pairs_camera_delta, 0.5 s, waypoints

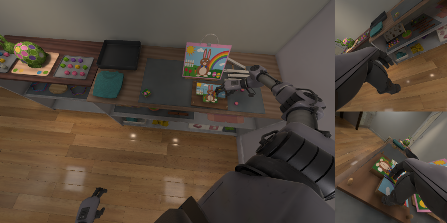R 388 -127 884, -21 33 92, -97 -19 -15, 61, tips 15 9 124, 24 84 125, 5 85 125, -11 40 66, -27 38 59. L -320 443 612, 0 37 93, 13 92 -36, 60, tips 15 -9 124, 24 -84 126, 5 -84 126, -11 -40 66, -27 -38 59. Base. Head -39 69. Camera 828, 0 -36 -93

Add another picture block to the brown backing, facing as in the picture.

R: position x=+0 y=-5 z=-11 rotation rx=+0.0 ry=+0.0 rz=+0.0 grip=+1 thumb thumb_x=+0 thumb_y=+0 thumb_z=+0 index index_x=+0 index_y=+0 index_z=+0 middle middle_x=+0 middle_y=+1 middle_z=+1 ring ring_x=+0 ring_y=+0 ring_z=+0 little little_x=+0 little_y=+0 little_z=+0 | L: position x=+1 y=-1 z=+0 rotation rx=-0.1 ry=+0.1 rz=-0.2 grip=-1 thumb thumb_x=+0 thumb_y=+0 thumb_z=+0 index index_x=+0 index_y=+0 index_z=+0 middle middle_x=+0 middle_y=+0 middle_z=+0 ring ring_x=+0 ring_y=+0 ring_z=+0 little little_x=+0 little_y=+0 little_z=+0 | base forward=+0 left=+0 turn_left=+0.0
